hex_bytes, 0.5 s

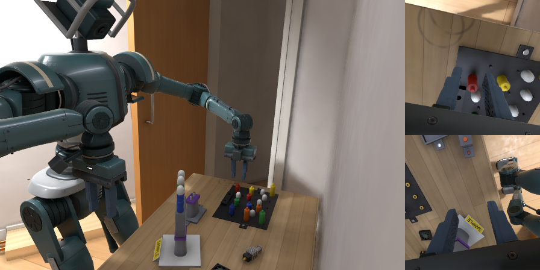R -210 383 609, 0 100 0, -88 0 47, 41. L 152 532 1100, 0 100 -1, 92 0 -40, 30. Base. Camera 596, 1 32 95, 100 -3 0

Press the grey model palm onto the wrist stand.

CDD84AB1E8018058549FF800800800800800800BA2800800800
